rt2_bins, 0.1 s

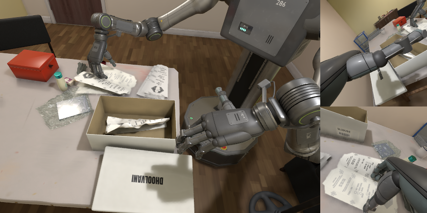R 695 -420 761, -23 9 -97, 90 40 -17, 76, tips 12 -9 147, 25 84 149, 5 85 149, -15 82 144, -33 82 131. L 714 224 934, 14 -11 -98, -78 60 -18, 83, tips 146 -24 50, 25 -124 148, 5 -125 149, -15 -125 145, -32 -83 130. Camera 997 336 1367, -46 -49 -74, -78 62 7

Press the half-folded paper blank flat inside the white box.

0 131 121 126 123 125 129 86 128 128 128 128 128 128 128 128 128 128 128 128 128 128 128 128 128 128 128 128 128 71 128 128 128 128 128 128 128 128 128 128 128 128 128 128 128
